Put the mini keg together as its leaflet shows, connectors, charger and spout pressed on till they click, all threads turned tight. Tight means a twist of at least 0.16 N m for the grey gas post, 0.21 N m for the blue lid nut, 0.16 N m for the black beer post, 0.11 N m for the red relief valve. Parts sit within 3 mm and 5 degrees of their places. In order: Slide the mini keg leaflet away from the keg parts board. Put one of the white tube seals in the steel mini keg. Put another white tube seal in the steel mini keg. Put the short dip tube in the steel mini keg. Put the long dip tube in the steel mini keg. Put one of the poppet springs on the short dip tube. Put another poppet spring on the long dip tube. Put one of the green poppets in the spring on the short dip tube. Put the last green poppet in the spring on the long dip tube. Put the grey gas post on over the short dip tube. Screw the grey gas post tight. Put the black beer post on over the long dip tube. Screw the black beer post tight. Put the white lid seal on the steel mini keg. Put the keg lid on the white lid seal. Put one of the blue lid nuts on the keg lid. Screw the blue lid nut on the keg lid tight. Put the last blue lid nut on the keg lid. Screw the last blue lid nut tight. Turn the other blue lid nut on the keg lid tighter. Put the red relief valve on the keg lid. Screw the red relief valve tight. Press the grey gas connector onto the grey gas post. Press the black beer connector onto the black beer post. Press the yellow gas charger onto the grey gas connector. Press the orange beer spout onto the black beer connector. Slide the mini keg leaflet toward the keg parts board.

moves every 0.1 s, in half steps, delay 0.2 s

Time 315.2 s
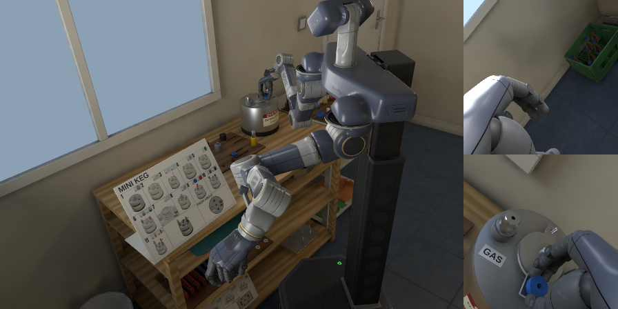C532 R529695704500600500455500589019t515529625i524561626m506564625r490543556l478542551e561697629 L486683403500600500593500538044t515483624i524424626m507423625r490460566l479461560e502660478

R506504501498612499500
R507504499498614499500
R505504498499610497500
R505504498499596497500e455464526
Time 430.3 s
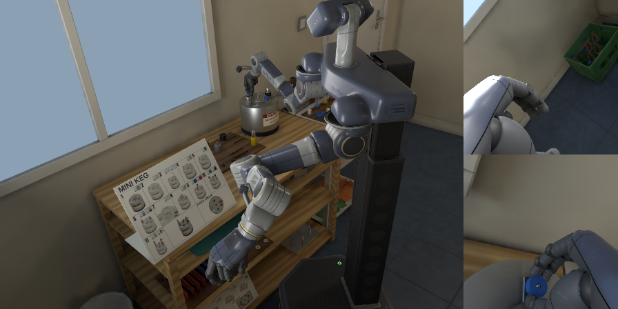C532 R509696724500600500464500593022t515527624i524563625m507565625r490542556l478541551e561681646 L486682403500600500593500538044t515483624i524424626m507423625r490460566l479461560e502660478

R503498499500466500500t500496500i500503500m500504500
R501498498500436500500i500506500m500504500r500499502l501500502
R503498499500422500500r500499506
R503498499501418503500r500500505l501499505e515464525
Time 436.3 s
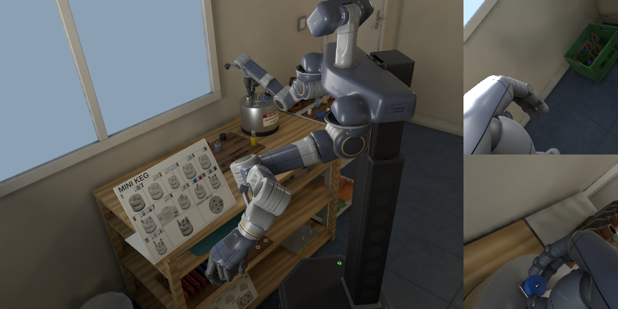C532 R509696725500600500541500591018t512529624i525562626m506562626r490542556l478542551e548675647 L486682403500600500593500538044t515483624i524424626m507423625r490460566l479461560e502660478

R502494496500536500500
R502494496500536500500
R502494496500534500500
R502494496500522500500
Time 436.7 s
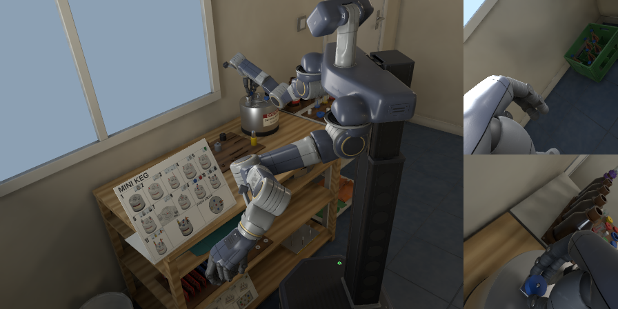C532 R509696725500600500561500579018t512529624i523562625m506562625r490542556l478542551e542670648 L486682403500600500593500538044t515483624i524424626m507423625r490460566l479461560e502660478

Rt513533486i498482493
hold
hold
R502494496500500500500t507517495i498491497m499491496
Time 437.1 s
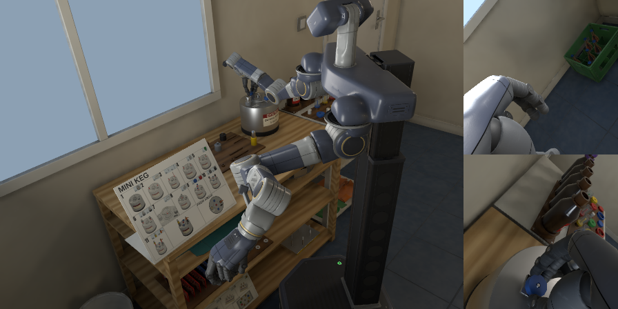C532 R509696725500600500571500571018t512529624i524562625m506563625r490542556l478542551e540667648 L486682403500600500593500538044t515483624i524424626m507423625r490460566l479460560e502660478

R502494496500498500500t499500500i499500500m500499500
R502496496500494500500t500498500i499502500m500501500e509500504
R503496497500486500500t500497500i499502500m500502500
R503496497499454502500t501497500i499503500m500503500
R503498497499422502500t501494500i500506500m500507500r500499502l500499501
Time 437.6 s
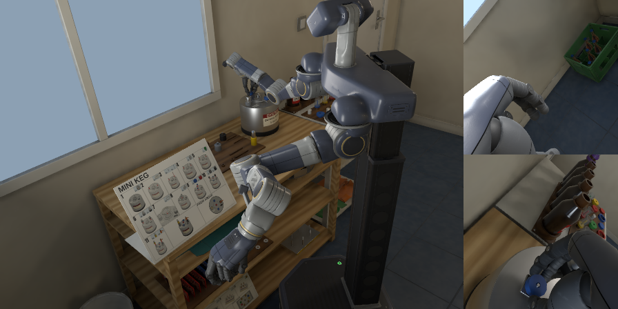C532 R509696725500600500567500574023t511527624i524564626m506565626r490542556l478542551e542668649 L486682403500600500593500538044t515483624i524424626m507423625r490460566l479460560e502660478

R503500497500406500500t502496500i500506499m500506499r500497503l501497503
R503500499500402500500t502498500m500503499r500498506l500499504
R503500499500402500500t502500500i500501499r500499504l500499503e558526494
R503500499500402500500i501500500r500500503l500500502
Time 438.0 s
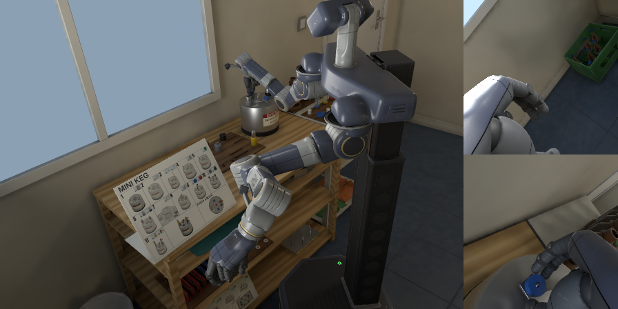C532 R509696724500600500515500599034t513522624i523571625m506571626r490540559l478540553e555679646 L486682403500600500593500538044t515483624i524424626m507423625r490460566l479460560e502660478

R503498499499400502500r500500502l500500503
R503498499499400502500r500500502
R503498499501402503500r500500502
R503498499499408502500r500500502l501500502
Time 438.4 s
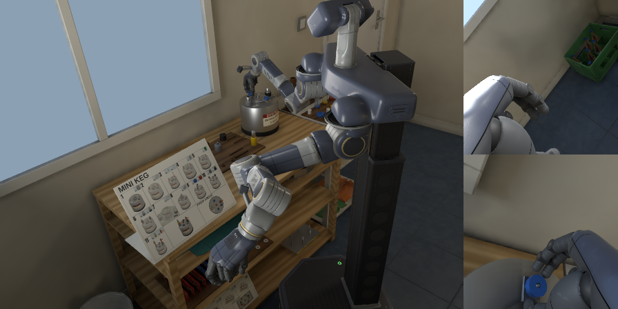C532 R509696724501600500444501583034t514522624i524571625m506571625r490540563l478540557e564679648 L486682403500600500593500538044t515483624i524424626m507423625r490460566l479461560e502660478

R503496497499442502500r500500502
hold
Rl500499501
hold
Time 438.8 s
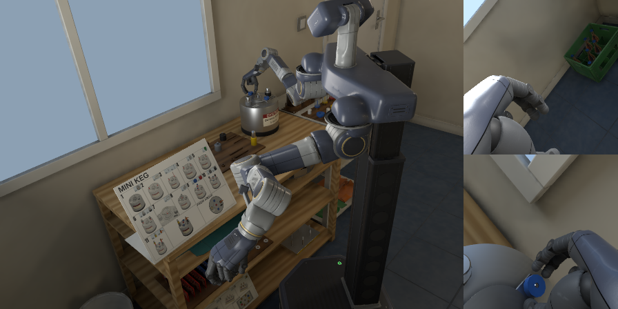C532 R509696724500600500409500543034t514522624i524571625m506571625r490540566l479540559e564673651 L486682403500600500593500538044t515483624i524424626m507423625r490460566l479460560e502660478

hold
hold
R503500499
R503502499
R503500499
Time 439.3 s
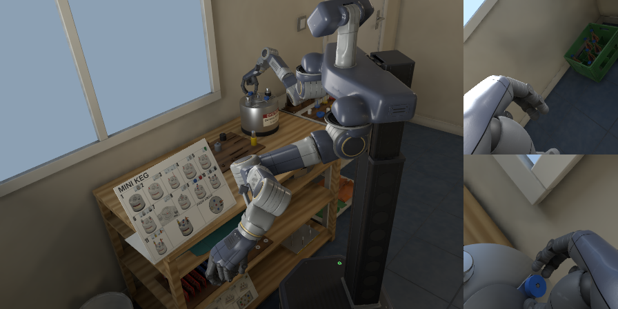C532 R509696724500600500410500543034t514522624i524571625m506571625r490540566l478539560e564673651 L486682403500600500593500538044t515483624i524424626m507423625r490460566l479461560e502660478

hold
hold
Rt501504500i499496500m500495500
hold
Rt500504500i500496500m500495500
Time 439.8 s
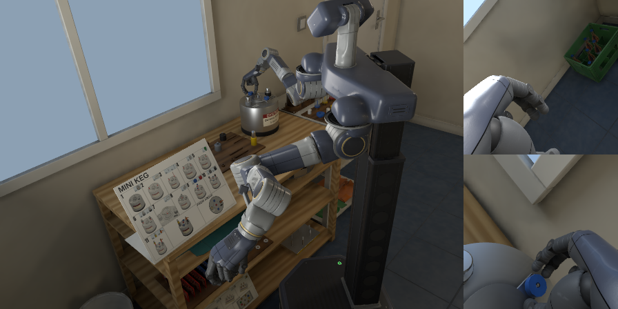C532 R509696725500600500410500543032t515523624i524570625m506570625r490540566l478539560e564673651 L486682403500600500593500538044t515483624i524424626m507423625r490460566l479461560e502660478

Rt500503500i500496500m500495500
Rt500503500i500496500m500495500
Rt500503500i500496500m500495500
Rt500504499i500498500m500497499
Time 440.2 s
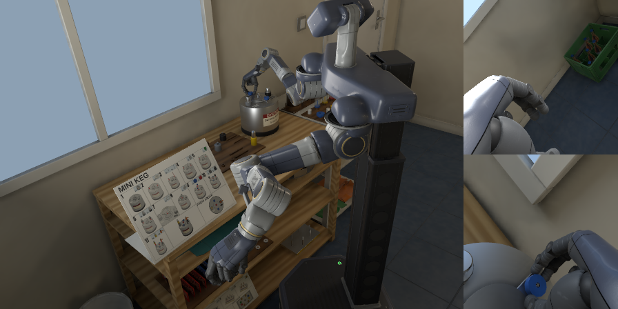C532 R509696725500600500410500543022t515528624i524565625m506563626r490540566l478539560e564673651 L486682403500600500593500538044t515483624i524424626m507423625r490460566l479461560e502660478

Rt502517495i499493498m500492496r500501498l501501498
Rt503528490i498488496m499487494r500500497
Rt503530488i498486495m499485493r500500497l501500497
Rt503530488i498484495m499484493r500500497l501500497
Rt503523492i498488496m500488495r500500497
Rt503521493i498489496m501489495r500500497l500500498
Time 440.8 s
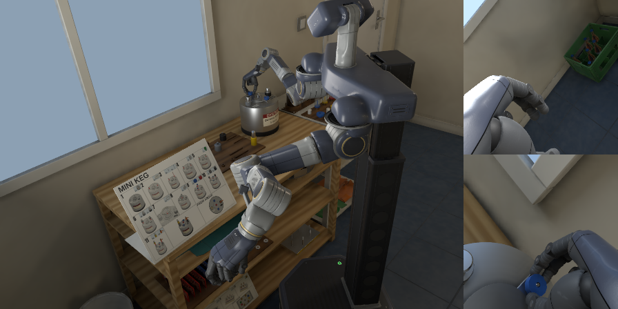C532 R509696724500600500410500543018t515530624i524564625m505562625r490540562l479539557e564673651 L486682403500600500593500538044t515483624i524424626m507423625r490460566l479461560e502660478

Rr500500497l500500498
Rl500500498
Ri498489497r500501497l500501498
hold
hold
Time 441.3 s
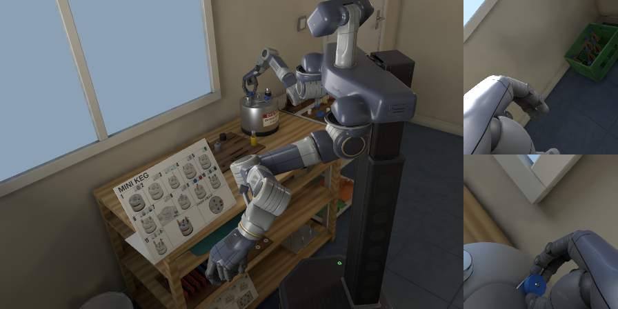C532 R509696725500600500410500543019t515529624i524564625m507563625r490540558l479540553e564673651 L486682403500600500593500538044t515483624i524424626m507423625r490460566l479460560e502660478

Rr499501499l500501499
hold
R500496496
Rr500502499l500501499
Rt503523492m499488495
Rt503526490i497487495m499487494
Rt504529489i497485495m499485494
Rt504531487i497485494m499485493
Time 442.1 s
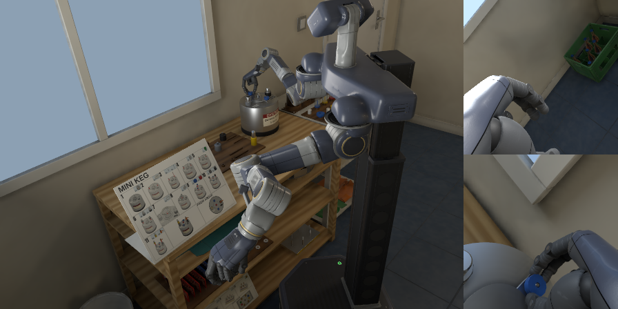C532 R509696724500600500410500543018t515530624i524563625m506562625r490543556l478542551e564673651 L486682403500600500593500537044t515483624i524424626m507423625r490460566l479460560e502660478

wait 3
R502496496500514500500
R502496496500530500500e509516491
R501496498500538500500
R501496498502538501500
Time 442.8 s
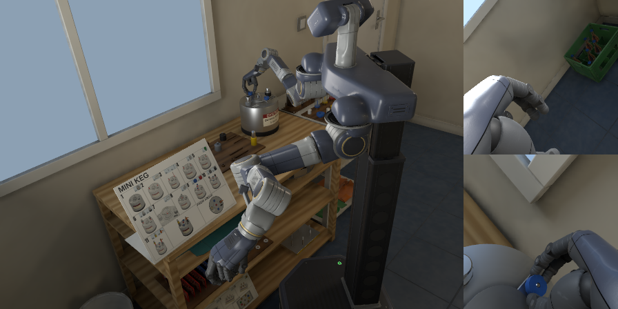C532 R509696724500600500417501555018t512530624i524563625m506563625r490543556l478542551e565675650 L486682403500600500593500538044t515483624i524424626m507423625r490460566l479460560e502660478

R501496498502538501500t509530488i498486495m500484493
R503496499500534500500
R503494499500522500500t513530487m499483492
hold
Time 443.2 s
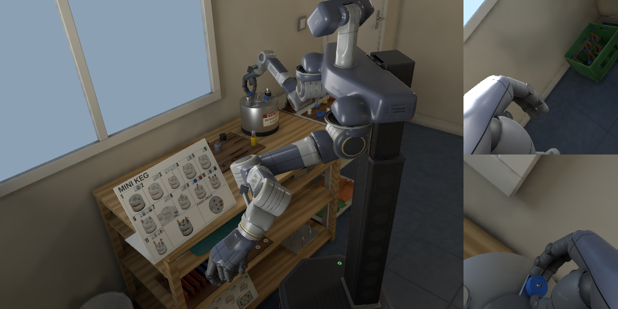C532 R509696724500600500432500573017t508530623i524561624m507564626r490543556l478542551e565679648 L486683403500600500593500538044t515483624i524424626m507423625r490460566l479460560e502660478

Rt515531488m498482492
hold
Rt512524492i498490497m500487494
Rt504508498i499497499m501495498
Rt500499500i500501500m501501500
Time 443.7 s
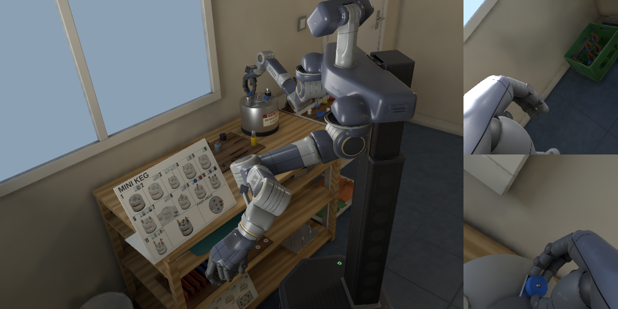C532 R509696724500600500434500575019t508529623i525562625m506564626r490543556l478542551e565679648 L486682403500600500593500538044t515483624i524424626m507423625r490460566l479460560e502660478

Rt500498500i500502500m500502500
Rt500497500i500503500m500503500
Rt500497500i500504500m500504500
Rt504493500i500508500m500507499r500498504l501498503
Rt505494501i499506501r500499504l501497504
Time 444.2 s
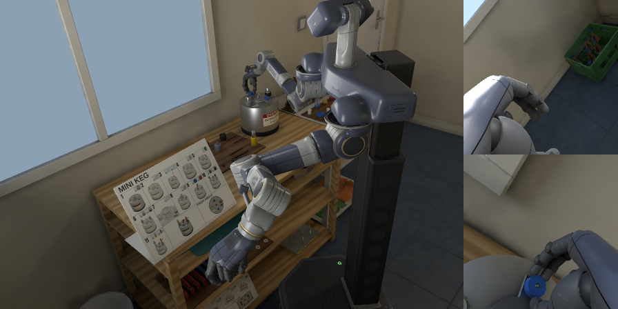C532 R509696724500600500435500576026t508526623i525566625m506568626r490543556l478542551e565679648 L486682403500600500593500538044t515483624i524424626m507423625r490460566l479461560e502660478

Rt505496501i499504501m500503500r500498507l500499503
Rt503499500r500500504l500499502
Rt502500500i500501500r500500503l500500502
Rr500500502
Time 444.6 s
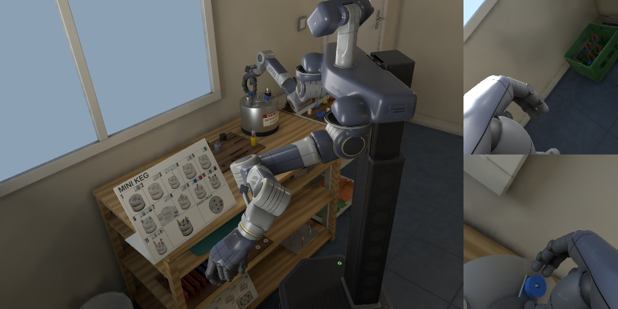C532 R509696724500600500435500576036t514521624i524572626m506572626r490541563l478540556e565679648 L486682403500600500593500538044t515483624i524424626m507423625r490460566l479461560e502660478

R503496499r500500502l500500502
R503480499r500500502
R505462494r500500502l500500502
R526458472r500499501
R549466450r500499501
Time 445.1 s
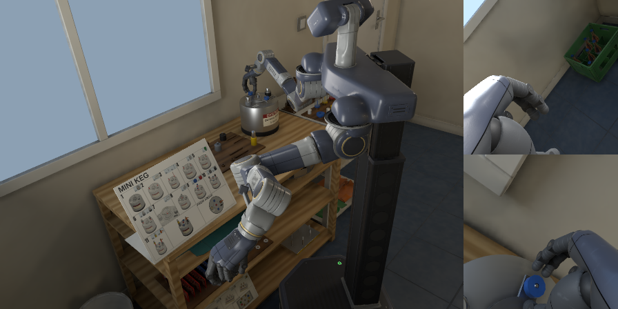C532 R509693724500600500435500576037t514521624i524572626m506572626r490541565l478540557e564678649 L486682403500600500593500538044t515483624i524424626m507423625r490460566l479460560e502660478

R566478433l501500501
R570486429e526546463
R563496434e511544461
R552506445e497540463
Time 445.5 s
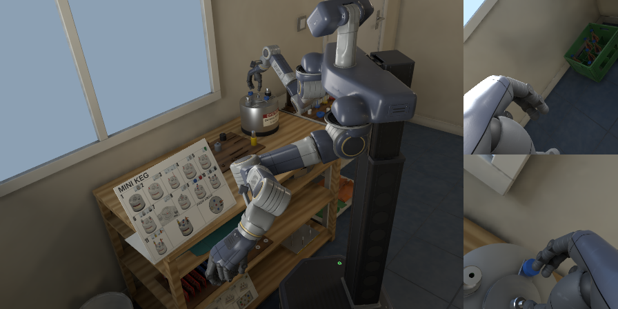C532 R519687713500600501435499576037t514521624i524572626m506572626r490540566l478540559e571685643 L486682403500600500593500538044t515483624i524424626m507423625r490460566l479461560e502660478

R536514466e495530472
R516520483
R507516494
R503510497e490506493
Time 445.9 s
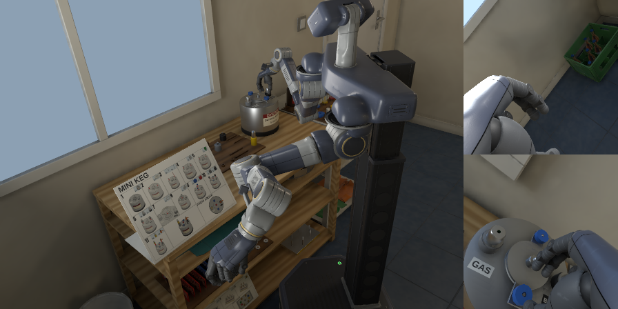C532 R529689704500600501435499576037t514521624i524572626m506572626r490540566l479540559e571692636 L486683403500600500593500538044t515483624i524424626m507423625r490460566l479461560e502660478

R503504499
hold
hold
hold
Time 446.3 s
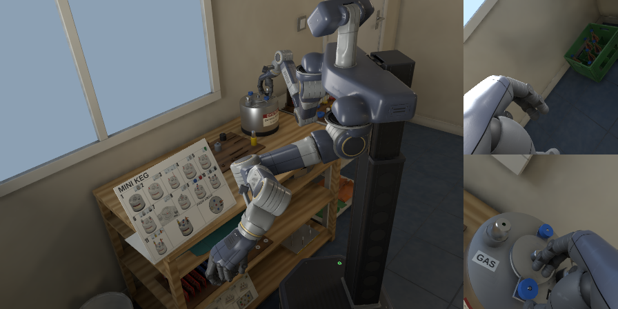C532 R529691704500600500435500576037t514521624i524572626m506572626r490540566l479540559e570693635 L486683403500600500593500538044t515483624i524424626m507423625r490460566l479460560e502660478

R503508499t501503500i500498500m500498500
R503518499t501509499i499495499m500495499r500500498l500500499
R503520499t501503500i500498500m500498500r500500499l500499500
R503514499t500499500i500501500m500501500r500500501
R503510499r500500501
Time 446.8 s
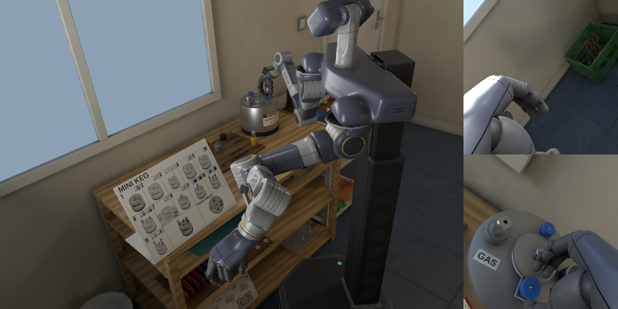C532 R529694704500600500435500576029t515526624i523569625m506569625r490540565l479540559e570694634 L486683403500600500593500538044t515483624i524424626m507423625r490460566l479460560e502660478

R503506499i500501500m500501500
hold
hold
hold
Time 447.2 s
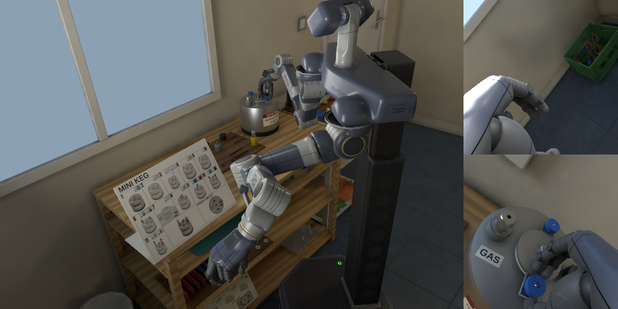C532 R529696704500600500435500576033t515523624i524571625m506571625r490540566l479539559e570695633 L486683403500600500593500538044t515483624i524424626m507423625r490460566l479461560e502660478

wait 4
Rt500504500i500495500m500495500
hold
Rt500504500i500495500m500495500
Rt500503500i500495500m500495500
R503500499t500503500i500495500m500495500
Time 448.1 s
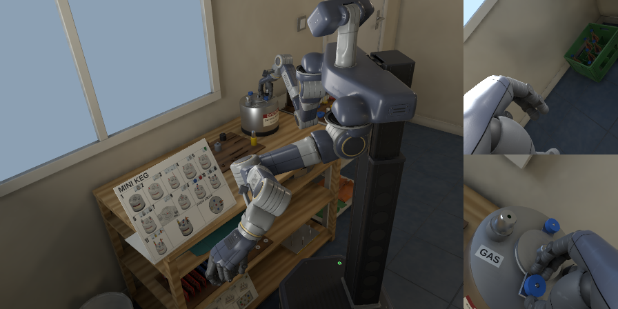C532 R529696704500600500435500576025t515527624i524566625m506566625r490540566l479539559e570695633 L486683403500600500593500538044t515483624i524424626m507423625r490460566l479460560e502660478

Rt500499500i500499500m500499500
Rt501511497i499495498m500495497r500500498l500501499
Rt502524492i498489496m500490495r500500497l501501498
Rt503531488i498484494m499486493r500500497l501501497
Rr500500497
Rt504530488i497484494m499485494r500500497l500500498
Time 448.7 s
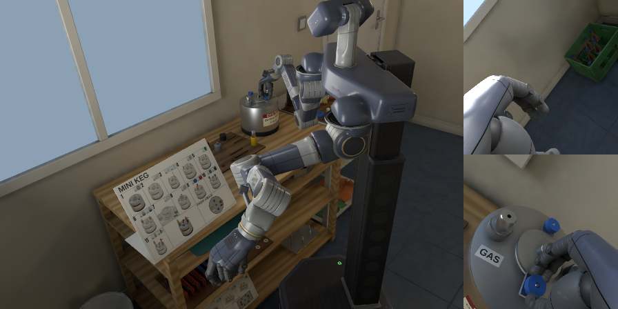C532 R529696704500600500435500576019t515530624i524564625m506563625r490540564l479540557e570695633 L486683403500600500593500538044t515483624i524424626m507423625r490460566l479461560e502660478

Rr500500497l500500498
Rr500500497l500500498
hold
Rr500501497l500501498
